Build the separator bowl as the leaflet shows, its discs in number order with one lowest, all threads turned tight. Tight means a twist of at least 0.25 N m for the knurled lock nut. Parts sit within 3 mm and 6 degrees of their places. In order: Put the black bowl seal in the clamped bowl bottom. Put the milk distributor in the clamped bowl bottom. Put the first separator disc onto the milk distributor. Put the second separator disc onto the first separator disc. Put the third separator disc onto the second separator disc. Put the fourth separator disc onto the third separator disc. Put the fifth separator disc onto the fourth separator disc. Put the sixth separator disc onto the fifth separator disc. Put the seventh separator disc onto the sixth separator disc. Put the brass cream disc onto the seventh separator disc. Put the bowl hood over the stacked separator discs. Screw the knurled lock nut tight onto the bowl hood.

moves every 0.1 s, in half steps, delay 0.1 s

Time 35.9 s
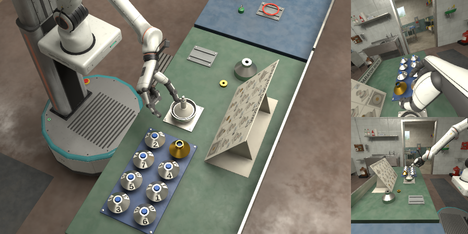C555 R479871514552566446428500430061t521510677i521624678m508562605r486557591l470556581e397768616

R481494397505530506500r500500503l500500503
R481498397505530506500
R483504398505530504500m500500501l501500502
R483508398505530504500
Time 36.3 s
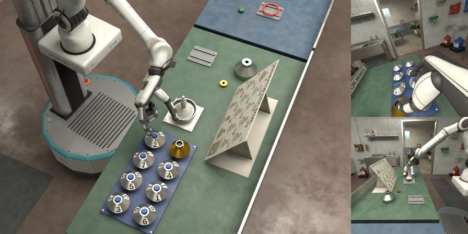C555 R475871492537571440415499448067t521506677i521627678m508562605r486557594l469556584e407775604

R483518398506530505500
R483526401505528504500
R484536407505528504500
R485544412506526502500
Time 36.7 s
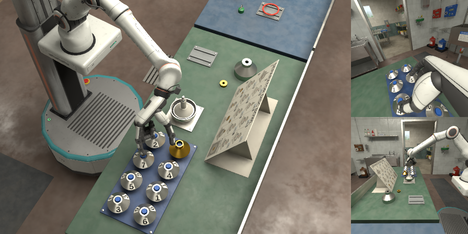C555 R471877470520575438405499467067t521506677i521627678m508562606r486557594l470556584e418790588

R486558423504522501500
R486568433502516501500
R492560455
R494544475497502500500
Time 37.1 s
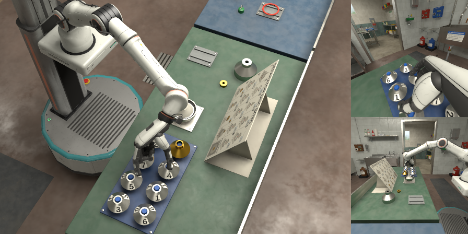C555 R468891455511578439402498479067t521506677i521627678m508562606r486557594l470556584e424809576

R496520492
hold
hold
R500496503498500499500
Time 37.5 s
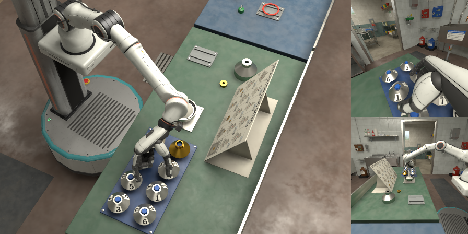C555 R467894454511577438402498480067t521506677i521627678m508562606r486557594l470556584e425811575

hold
R503504490
R508514471
R511526460502500501500
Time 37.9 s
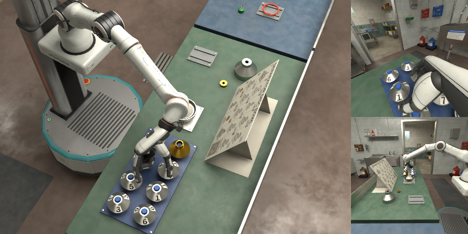C555 R468895451511577437402498480067t521506677i521627678m508562606r486557594l470556584e426816573

R513534460
R509534469
R505532484
R501518496
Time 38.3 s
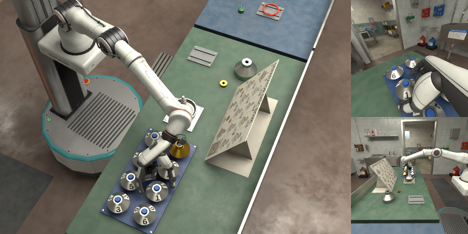C555 R471903444511578438402498480067t521506677i521627678m508562606r486557594l470556584e428831568

R500506500
R499498502
hold
hold
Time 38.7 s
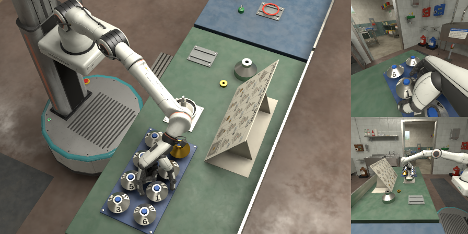C555 R471904444511578438402498480067t521506677i521627678m508562606r486557594l470556584e428831568

hold
R500498503
hold
R499498504
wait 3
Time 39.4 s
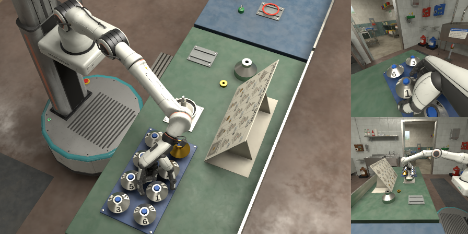C555 R471904444511578438402498480067t521506677i521627678m508562606r486557594l470556584e428831568

Rt500505500i500496500
Ri500491500
Rt500505500i500496500
Rt500504500i500496500
Rt500504500i500497500
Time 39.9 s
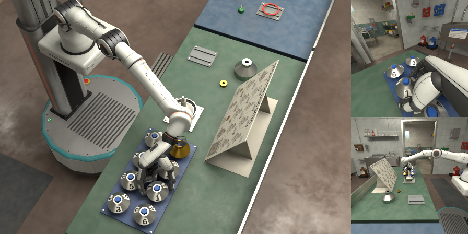C555 R471904444511578438402498480057t522513677i521619678m508562606r486557594l470556584e428831568

Rt500504500
Rm500500499
Rt500506500i500494500m501500496r500500497l500500498
Rt501509500i501491500m501499495r500500496l501500496
Rm500500495r500500496l501501496
Rt500511499i501490499m500500495r500500496l501501496
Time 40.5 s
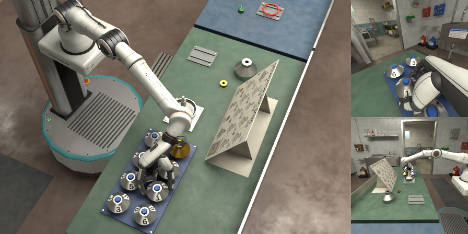C555 R471904444511578438402498480054t522514677i522618678m509562601r486557590l470556581e428831568

Rm500500496r500500496l501501497
Rm500500496r500501496l501501497
Rt500509500i500491500m500500496r500501496l500501497
R499492502t501505500i500494500m500500496r500501496l500501497
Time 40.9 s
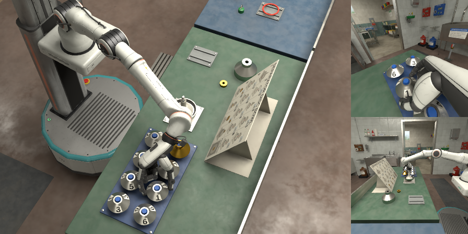C555 R471904444511578438402498480054t521515676i521618678m509562595r486558585l470557577e428831568

R499468502t501504500i500496500m500501497
R499438502t501503500m500501500r499502499l501500500
R498410506500498500500t500504500m500500502r499501501l500500501
R499396512502496501500t500506500i500494500
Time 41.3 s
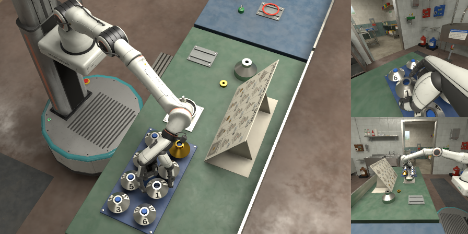C555 R471893444512577438402498479055t522514677i521618678m509563594r486559583l470558575e427824570

R503394525502490501500t500507500i500493500m500500499r500501499
R508402542500482500500t501508500i501492500m500501497r500501497l501500498
R512422563500478500500t500508500m500501497l500501498
R514446579500476500500t500507500i501493500m500501498r500501498
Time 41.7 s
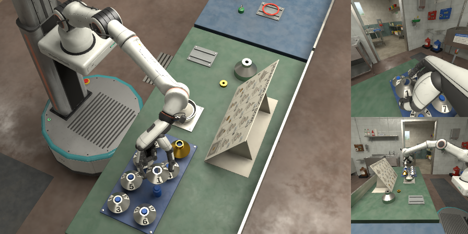C555 R473872453519578440405498467055t522514677i521618678m509563592r486560582l469558574e421802579

R519474593500474500500
R523490601502472501500
R525500605502472501500
R523500604503474500500
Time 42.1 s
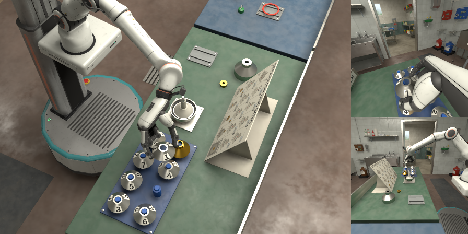C555 R479869474531577445414497448055t521514677i521618678m509564591r486560581l469559574e413784594

R523500604503472500500
R523500601502472501500i500492500m500500498r500501498l501500499
R523500601502472501500
R524500602503472500500t501508500
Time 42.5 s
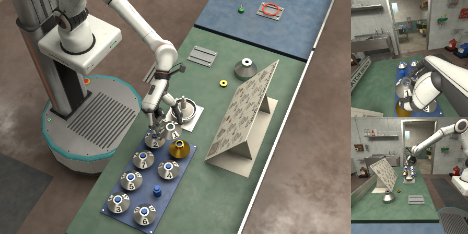C555 R485869497542577452427497432055t521514677i521617678m509564589r486561580l469559573e405774607

R523500604503472500500
R524500602502472501500
R526500601502476501500
R526500601503482500500
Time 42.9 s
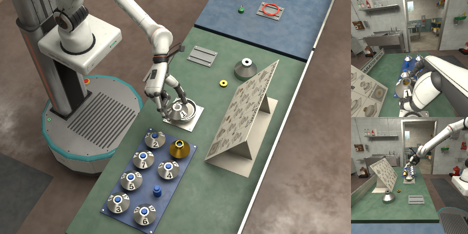C555 R491869520550578462442497418055t522514677i521617678m509564589r486561580l469559573e398768617

R523508591503488500500
R520524579
R514554551
R507576523
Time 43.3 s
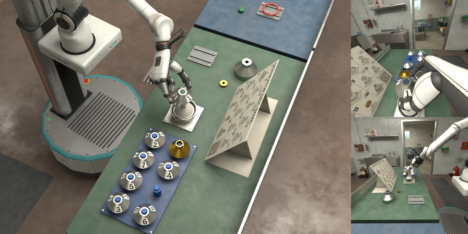C555 R495875537552578465447497416055t522514677i521617678m509564589r486561580l469559573e399768621

R501574506t500509500
R498554499
R498526499
R497508500i501491499
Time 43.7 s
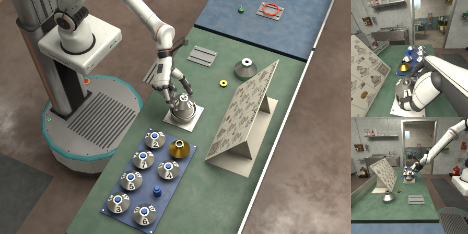C555 R496887538552578465447498415055t521515677i521618678m509564589r486561580l469559573e406771618

Ri501490499
Rt500510499
Rt500509500i501492500
Rt500508500i501493500
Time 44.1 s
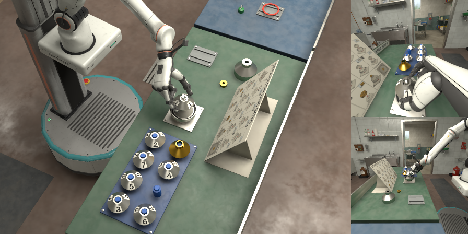C555 R496888538552578465447498415055t521514677i521617678m509564589r486561580l469559573e406771618

R497498498t500506500i500494500m500500501r499500500
Ri500494500m500500502r499500501l501500501
Rt500507500i500493500
Rt501508500i501492500
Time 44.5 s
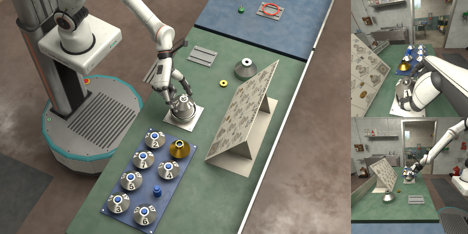C555 R496888538552578465447498415055t521514677i521618678m509564591r485561581l469559573e406771618

Rt501509500i501491500m500500499r500500499l500500499
hold
R497508500
R496526499501500496500t500510499i500490499m500500499r500501499
R494536498499500494500
R494532501t501510499
